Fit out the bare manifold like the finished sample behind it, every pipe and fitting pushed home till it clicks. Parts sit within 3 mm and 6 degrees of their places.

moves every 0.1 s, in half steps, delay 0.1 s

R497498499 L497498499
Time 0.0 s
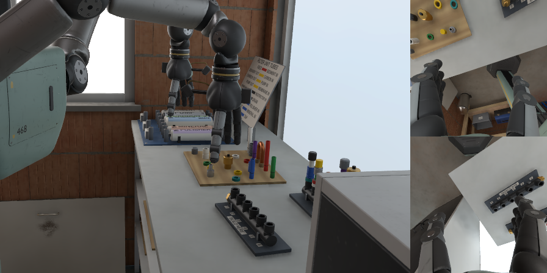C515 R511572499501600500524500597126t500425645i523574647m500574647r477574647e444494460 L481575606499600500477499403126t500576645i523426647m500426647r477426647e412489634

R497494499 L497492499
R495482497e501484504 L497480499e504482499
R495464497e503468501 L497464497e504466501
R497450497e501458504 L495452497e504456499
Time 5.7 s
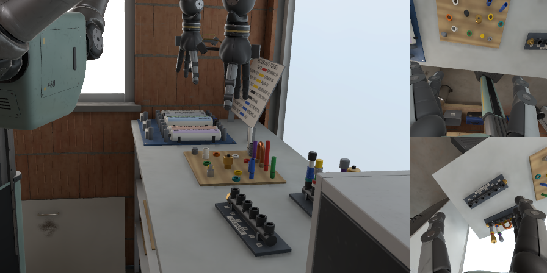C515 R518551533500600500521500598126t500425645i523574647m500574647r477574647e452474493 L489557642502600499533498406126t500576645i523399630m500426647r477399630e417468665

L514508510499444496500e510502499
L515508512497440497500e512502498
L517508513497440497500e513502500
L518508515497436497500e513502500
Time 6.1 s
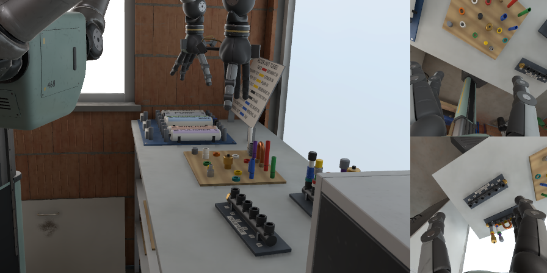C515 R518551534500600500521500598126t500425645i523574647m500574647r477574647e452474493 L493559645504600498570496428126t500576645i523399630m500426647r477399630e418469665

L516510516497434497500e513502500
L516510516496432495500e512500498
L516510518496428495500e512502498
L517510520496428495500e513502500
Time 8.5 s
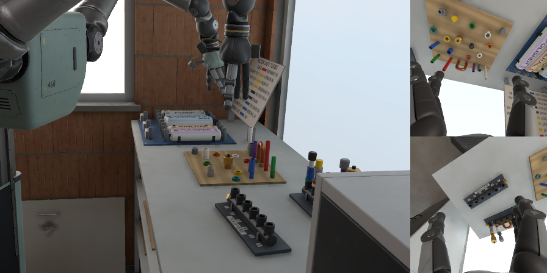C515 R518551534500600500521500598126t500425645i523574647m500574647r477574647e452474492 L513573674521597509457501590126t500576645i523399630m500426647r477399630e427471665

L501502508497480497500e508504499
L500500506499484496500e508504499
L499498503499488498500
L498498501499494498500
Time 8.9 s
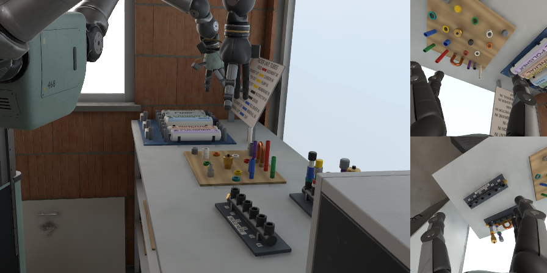C515 R518551534500600500521500598126t500425645i523574647m500574647r477574647e452474492 L514574676522597510442505581126t500576645i523399630m500426647r477399630e428471665

hold
hold
hold
hold
L495496497
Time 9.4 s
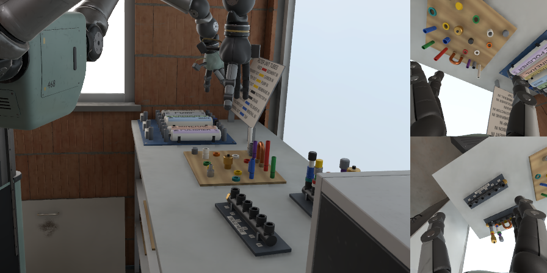C515 R518551534500600500521500598126t500425645i523574647m500574647r477574647e452474492 L514574677522597510440505580126t500576645i523399630m500426647r477399630e428471665

L492494496
hold
hold
hold
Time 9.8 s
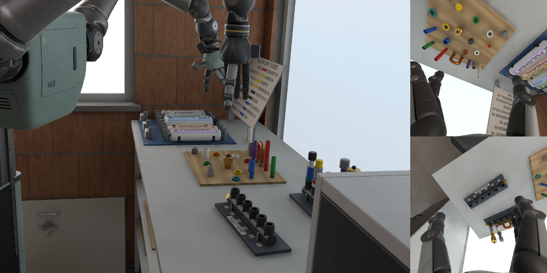C515 R518551534500600500521500598126t500425645i523574647m500574647r477574647e452474492 L514573676522597510440505580126t500576645i523399630m500426647r477399630e427471665

hold
L497496499
L496496501e504508505
L496496501500498500500e503512509
L496498499
hold
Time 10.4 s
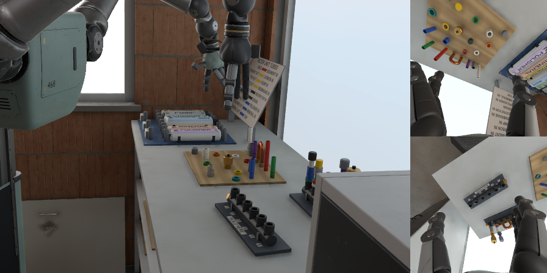C515 R518551534500600500521500598126t500425645i523574647m500574647r477574647e452474492 L514573677522597510440505580126t500576645i523399630m500426647r477399630e427472666

hold
hold
hold
L496496501
L495496510499498498500
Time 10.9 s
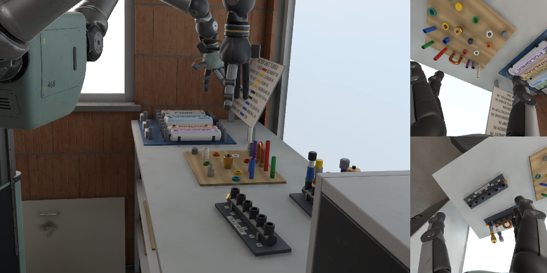C515 R518551533500600500521500598126t500425645i523574647m500574647r477574647e452474492 L514573677522597510440505580126t500576645i523399630m500426647r477399630e427472666

L491496518499496496500
L489498523501494496500
L488496527501492496500e487516517
L485498532498492494500e482522523
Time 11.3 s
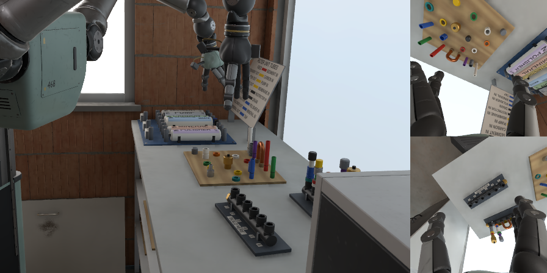C515 R518551534500600500521500598126t500425645i523574647m500574647r477574647e452474492 L512573682524596511437507577126t500576645i523399630m500426647r477399630e423474669

L483500537498490494500e478524522
L480504540498490494500e478526522
L478508543498488494500e477530525
L478514541498488494500e475534527
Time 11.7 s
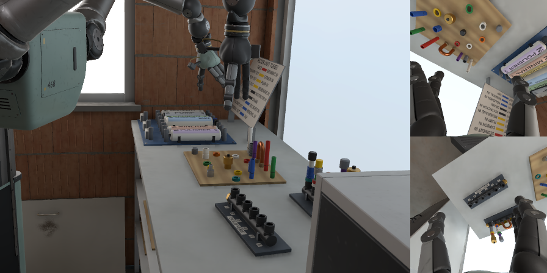C515 R518551534500600500521500598126t500425645i523574647m500574647r477574647e452474492 L509574691528595511431512572126t500576645i523399630m500426647r477399630e417480674

L476518542496488495500e475540527
L475524540496488495500e475544527
L476530535496490495500e478548528
L478534530496490495500e482552527
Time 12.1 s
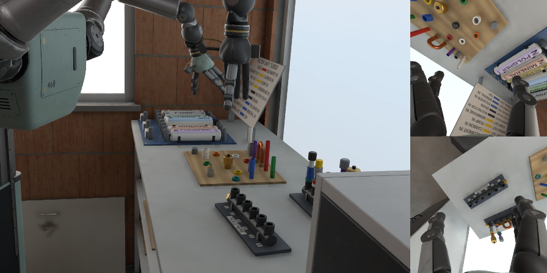C515 R518551534500600500521500598126t500425645i523574647m500574647r477574647e452474492 L504580700531595511426517565126t500576645i523399630m500426647r477399630e410489680

L480542523495490497500e487556525
L484546516493492498500e491560524
L489548510496494499500e497560522
L493552504496496499500e502564520
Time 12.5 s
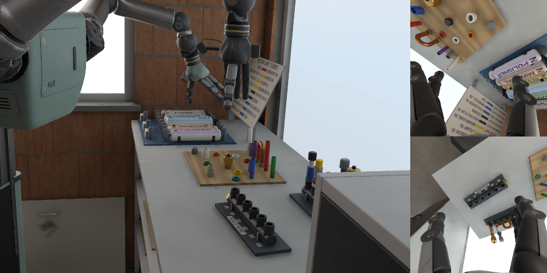C515 R518551534500600500521500598126t500425645i523574647m500574647r477574647e452474492 L501591704532595508422521560126t500576645i523399630m500426647r477399630e407501685

L499552498496498499500e508562516
L505550490496500501500e513564515
L511548484496502501500e523560511
L516544480496504501500e528554508
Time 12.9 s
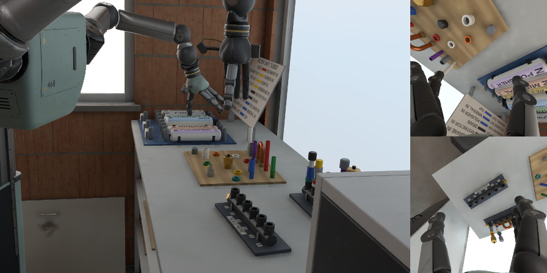C515 R518551534500600500521500598126t500425645i523574647m500574647r477574647e452474492 L503602703531595505422523559126t500576645i523399630m500426647r477399630e409514688

L519540475499506503500e529548505
L525536473501506502500e537548503
L530528471503508501500e538538500
L532522470503510501500e542532499
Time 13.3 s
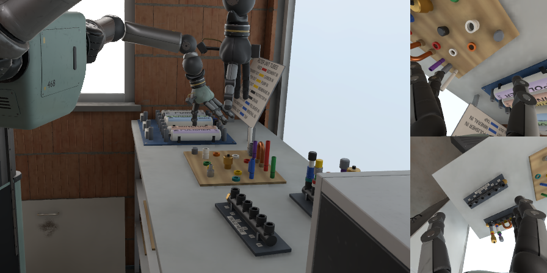C515 R518551534500600500521500598126t500425645i523574647m500574647r477574647e452474492 L509610697530595503425522563126t500576645i523399630m500426647r477399630e415523689

Re503504508 L533516472505510503500e543530496
L534506474506510500500e544522494
L532502477507510502500e544514492
L534496480507510502500e546510491
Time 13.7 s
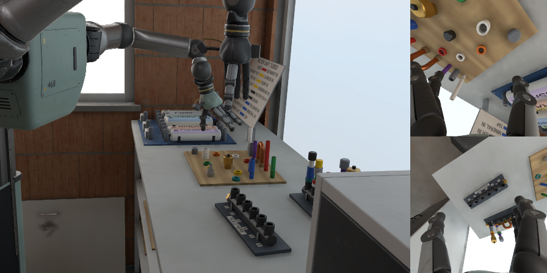C515 R518551534500600500521500598126t500425645i523574647m500574647r477574647e452474492 L517613692529596505430518569126t500576645i523399630m500426647r477399630e423528688

L534490482508510499500e543506490
L531488486510508499500e535502491
L527484487510508499500
L525482492509508501500
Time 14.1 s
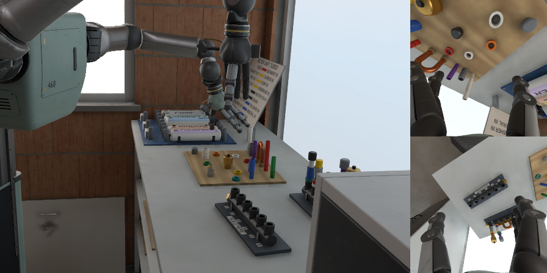C515 R518551534500600500521500598126t500425645i523574647m500574647r477574647e452474492 L524612689529595509434513574126t500576645i523399630m500426647r477399630e429529687

L522480495509508501500
L520480496508506499500e527494491
L518480496508504499500e521494493
L515482499508504499500e519498494
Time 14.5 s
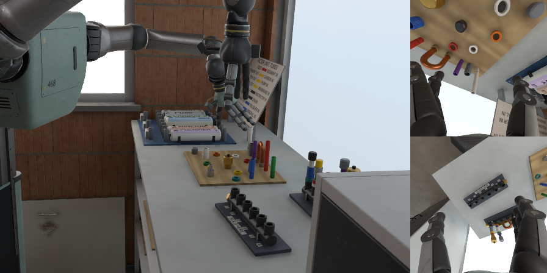C515 R518551534500600500521500598126t500425645i523574647m500574647r477574647e452473492 L530607689529595514439508579126t500576645i523399630m500426647r477399630e436528685

Re501506508 L510486499506504498500e517492494
L506486498504502499500
L504486499
L502490499502500499500
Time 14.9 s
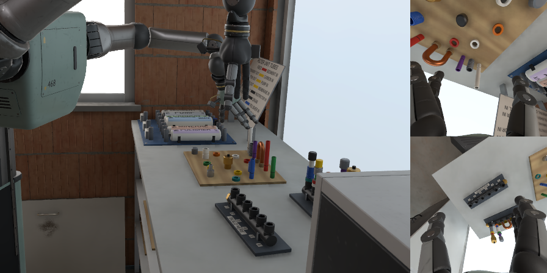C515 R518551534500600500521500598126t500425645i523574647m500574647r477574647e452474492 L532605689530594516440506580126t500576645i523399630m500426647r477399630e437527684

hold
hold
hold
R483498493 L497484499t500497500m500503500
R464498487 L501472502t500494500m500506500
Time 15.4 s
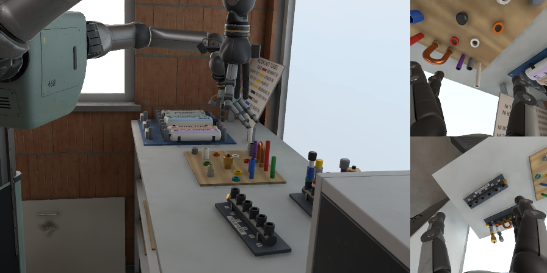C515 R518551534500600500521500598126t500425645i523574647m500574647r477574647e452473491 L532605689530594517440505580126t500575645i523399630m500426647r477399630e437526684

R437498476e479478444 L517474513t500491500m500509500
R413498468e465468427 L536484526t500490500m500510500
R403498462e463472420 L552504536501500502500t500490500m500510500e564480470
R396498461e464480417 L559522544t500492500m500511500e576482462
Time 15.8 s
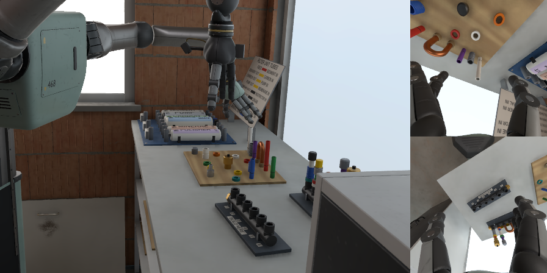C515 R503551528501600500521500598126t500425645i523574647m500574647r477574647e445467474 L538601693530594516440505580110t500565645i523399630m500438647r477399630e445524681

R399498462 L553526539500500500500t500494500m500511500e567490461
R397498462 L537528530t500494500m500511500e554502467
R400498464 L520518516t500494499m500511499
R405498466 L504514507t500493499m500511494
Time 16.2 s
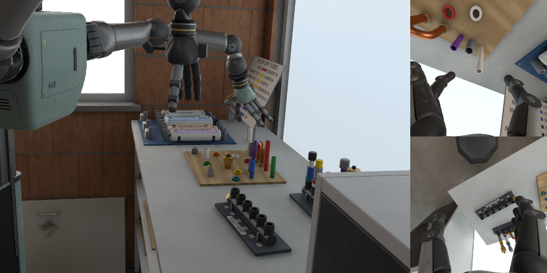C515 R484551521501600500521500598126t500425645i523574647m500574647r477574647e438465460 L548606701529594516440505580092t500558646i523399630m500449647r477399630e455523675

R417498471 L499506503t500492499m500511489
R437498476 L497500499t500491500m500511487
R459500484 Lt500491497m500510490
R476500491 Lt500491494m500510494
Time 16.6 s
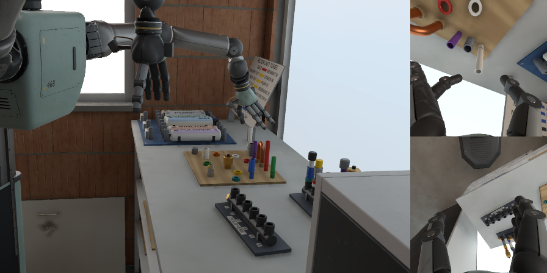C515 R467551515501600500521500598126t500425645i523574647m500574647r477574647e431466448 L549608702529594516440505580068t500550645i523399630m500464637r477399630e457524674

R488498496 Lt500491490m500510497
L497498499t500491488m500506499
Lt500490489m500505500
Lt500491493m500504500
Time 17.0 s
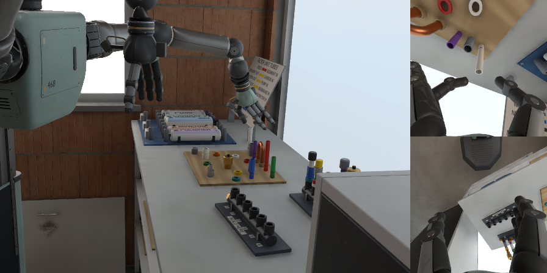C515 R464551514500600500521500598126t500425645i523574647m500574647r477574647e430466446 L549609702529594516440505580043t500536634i523399630m500476631r477399630e457524674

Lt500492497
Lt500493500
Lt500494501m500501500
Lt500496500i500499499m500503499r500499499
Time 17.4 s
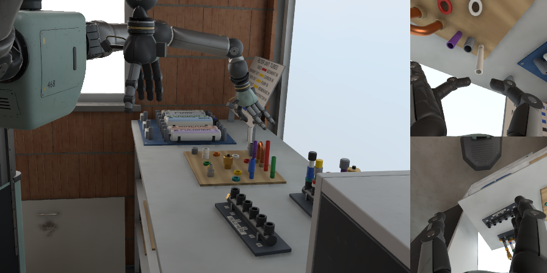C515 R464551514500600500521500598126t500425645i523574647m500574647r477574647e430466447 L549609702529594516440505580030t500527629i523399630m500479631r477399630e457524674

Lt500491496i500501501m500514493r500501501
Lt500498500i500499499m500501500r500499499
Lt500498500m500501500
Lm500493503
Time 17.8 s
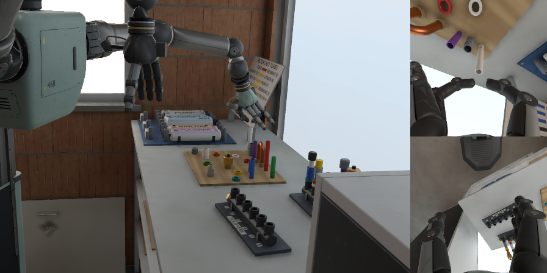C515 R464551514500600500521500598126t500425645i523574647m500574647r477574647e430466447 L549609702529594516440505580018t500521628i523399631m500486628r477399631e457524674

Li500498498r500498498
hold
hold
hold
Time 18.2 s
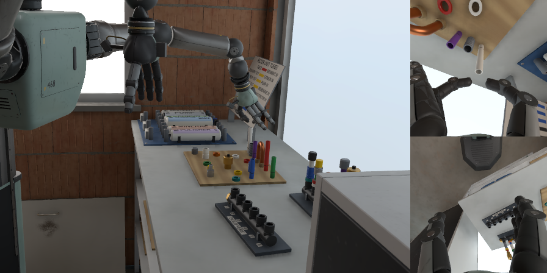C515 R464551514500600500521500598126t500425645i523574647m500574647r477574647e430466447 L549609702529594516440505580024t500522628i523399631m500480630r477399631e457524674

Li500497497r500497497
Lt500501500
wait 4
R495498497
hold
R495498497
hold
hold
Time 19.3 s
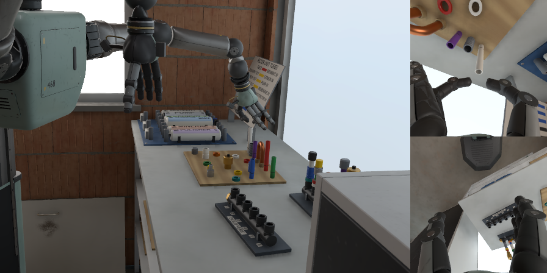C515 R464551514500600500521500598126t500425645i523574647m500574647r477574647e429466446 L549609702529594516440505580024t500522628i523399631m500480630r477399631e457524674

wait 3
L499510498
L501522497502502499500
L501532497
L499534496
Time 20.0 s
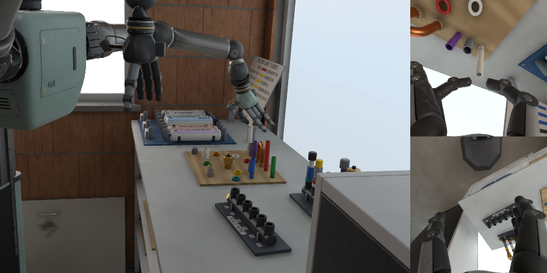C515 R464551514500600500521500598126t500425645i523574647m500574647r477574647e429466446 L550611702529594516441504580024t500522628i523399631m500480630r477399631e458525673

L499526496
L499516496
L497506499
hold
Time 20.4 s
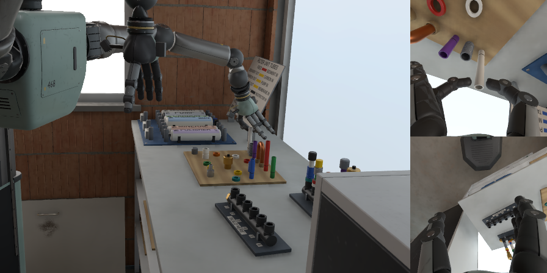C515 R464551514500600500521500598126t500425645i523574647m500574647r477574647e429466446 L550618702529594517441504581024t500522628i523399631m500480630r477399631e459527672

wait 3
Lt500496500i500498498m500503500r500498498
Lt500495500m500504500
Lm500504500
Lt500496500m500505500
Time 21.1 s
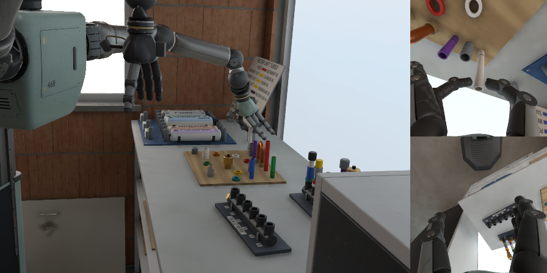C515 R464551514500600500521500598126t500425645i523574647m500574647r477574647e429466446 L550618702530594517441504581018t500519628i523400631m500483630r477400631e459527672

Lm500504500
Lt500497500m500504500
Lt500501500m500501500
Lt500498498i500499499m500505497r500499499
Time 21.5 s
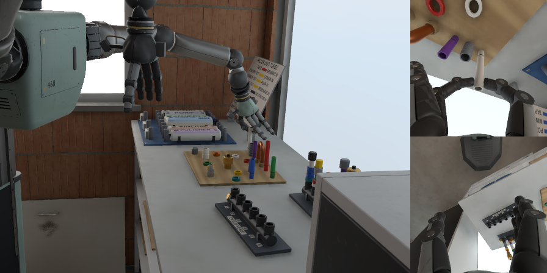C515 R464551514500600500521500598126t500425645i523574647m500574647r477574647e429466446 L550618702530594517441504581012t500516629i523400632m500486631r477400632e459527672

Lt500495496i500503502m500510494r500503502
Lt500494496i500506505m500511494r500506505
L497490497t500493497i500506505m500511495r500506505
L497476497i500504503r500504503
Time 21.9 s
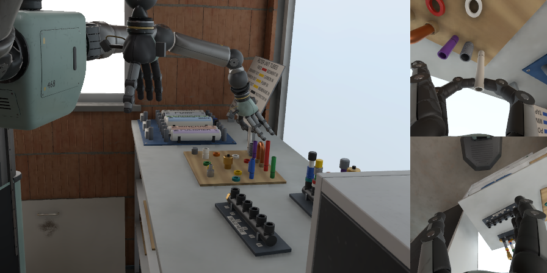C515 R464551514500600500521500598126t500425645i523574647m500574647r477574647e429466446 L550618702529594517441504581010t500516628i523406636m500488629r477406636e459527672

L497462497i500504503r500504503
L497452497
L496440487
L496426470500502500500
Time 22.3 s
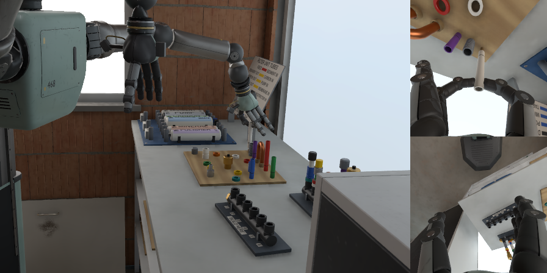C515 R464551514500600500521500598126t500425645i523574647m500574647r477574647e429466446 L550610701530594517441504581010t500515628i523410639m500488630r477410639e457524674

L496424444500506500500
L494436418500512500500
L493458403500516500500e492480503
L494476392500518500500e501484497
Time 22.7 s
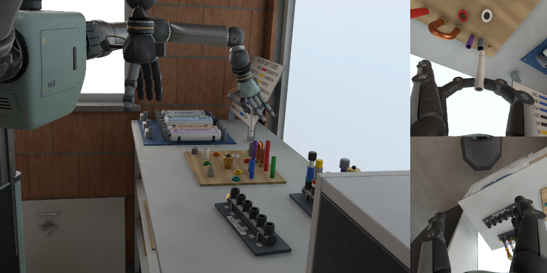C515 R464551514500600500521500598126t500425645i523574647m500574647r477574647e429466446 L550596688531594515446505584010t500515628i523410640m500488630r477410640e454520676

Re497494505 L493488389501518502500
L491496391501520502500
L495498388498522501500
L493500389498524501500
